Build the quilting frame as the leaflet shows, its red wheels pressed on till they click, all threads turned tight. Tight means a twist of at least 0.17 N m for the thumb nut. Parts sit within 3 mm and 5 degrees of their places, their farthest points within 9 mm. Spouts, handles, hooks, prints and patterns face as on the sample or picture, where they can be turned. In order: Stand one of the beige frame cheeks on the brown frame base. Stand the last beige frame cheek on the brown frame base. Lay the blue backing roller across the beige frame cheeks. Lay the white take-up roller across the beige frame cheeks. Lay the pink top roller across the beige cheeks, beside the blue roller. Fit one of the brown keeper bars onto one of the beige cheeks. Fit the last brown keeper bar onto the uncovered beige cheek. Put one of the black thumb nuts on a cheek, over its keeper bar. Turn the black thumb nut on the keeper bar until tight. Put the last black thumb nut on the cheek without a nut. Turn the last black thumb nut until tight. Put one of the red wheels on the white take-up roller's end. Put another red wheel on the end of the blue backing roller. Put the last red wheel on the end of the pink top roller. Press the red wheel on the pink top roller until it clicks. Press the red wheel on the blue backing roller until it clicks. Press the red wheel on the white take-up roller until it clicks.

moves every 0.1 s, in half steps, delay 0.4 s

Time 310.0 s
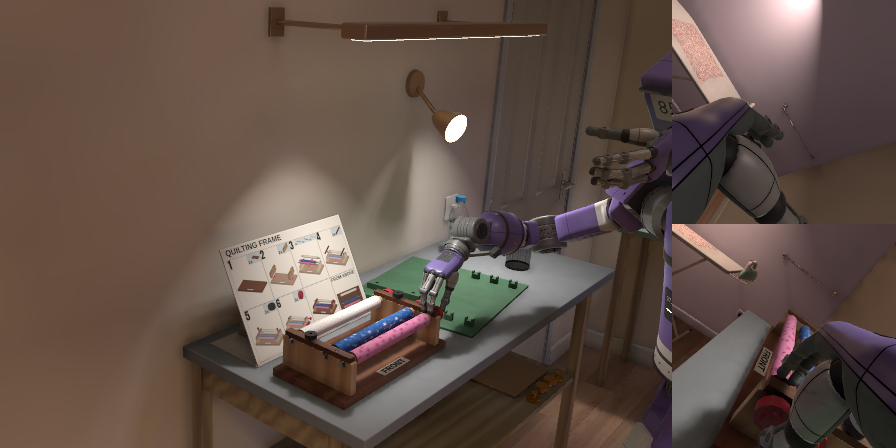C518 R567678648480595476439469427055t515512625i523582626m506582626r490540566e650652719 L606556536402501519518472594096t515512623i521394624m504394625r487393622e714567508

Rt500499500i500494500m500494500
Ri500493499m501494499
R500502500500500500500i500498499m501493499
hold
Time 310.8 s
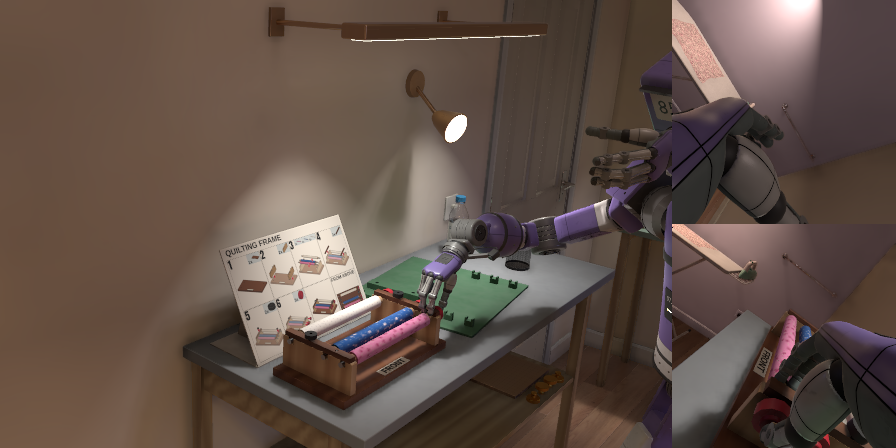C518 R566678647479595476439468428042t515515625i523572625m507572626r490540566e649652718 L606556536402501519518472594096t515512623i521394624m504394625r487393622e714567508

Rt504543483i498478493m499478491r500500497
Rr500500497
Rt504542483i497476492m499477491r500500497
Rt503536487i498480494m500480493
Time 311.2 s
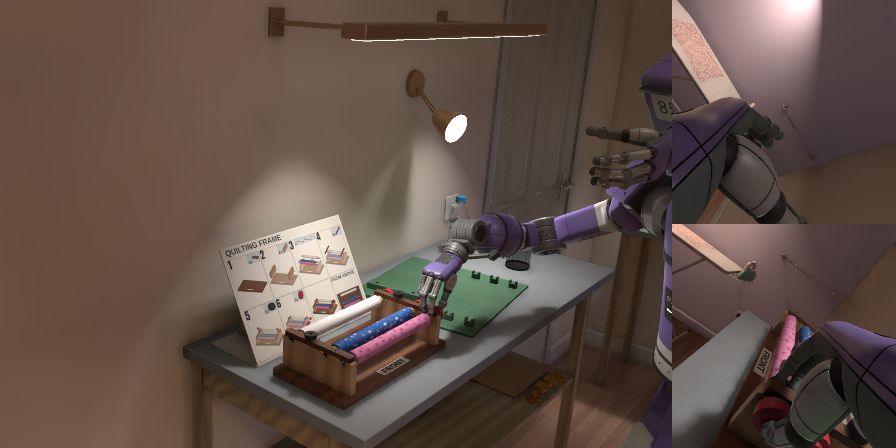C518 R566678647479595476439468428036t516520624i523571625m506571625r490540564e649653718 L606556536402501519518472594096t515512623i521394624m504394625r487393622e714567508

R500502500t501516496i499491498m500491497r500500501
Rt500500499i500501500m500501500
Rt500499500m500502500
Rt500499500i500502500m500502500
Rt500499500i500502500m500502500
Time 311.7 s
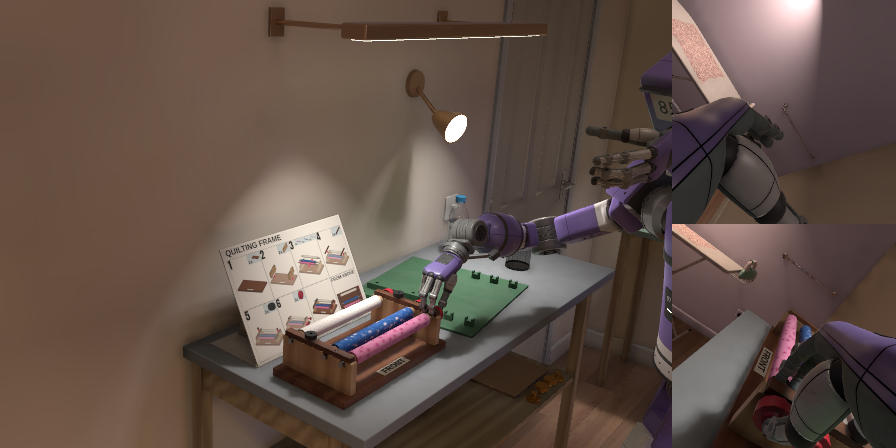C518 R566678647479595476439468427034t516521624i524570625m506570625r490540560e649652718 L607556536402500519518472594096t515512623i521394624m504394625r487393622e714567508

Rt500497500i500504500m500504500
Rt500492500i500509500m500510500r500500502
Rt499494500m501510500r500500503
Rm501505500r500500503
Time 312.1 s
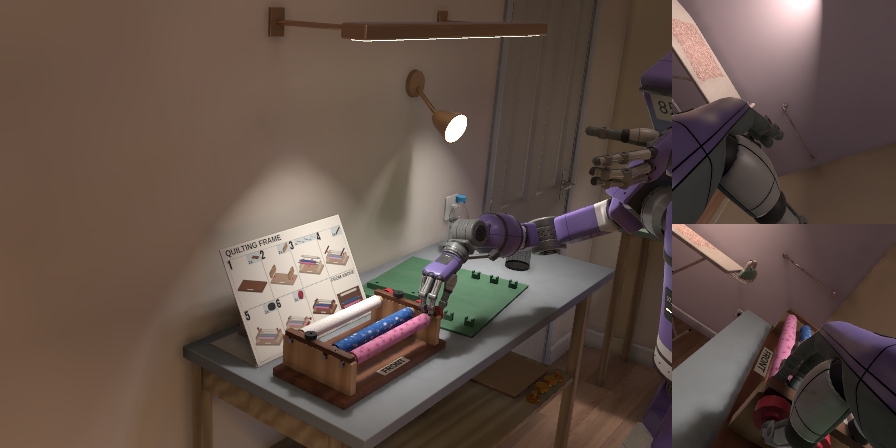C518 R566678647480595476439468427040t516518624i524573625m506573625r490540562e649653718 L606556536402501519518472594096t515512623i521394624m504394625r487393622e714567508

Rr500500502
Ri500503500
Rr500500501
R500498500m500501501
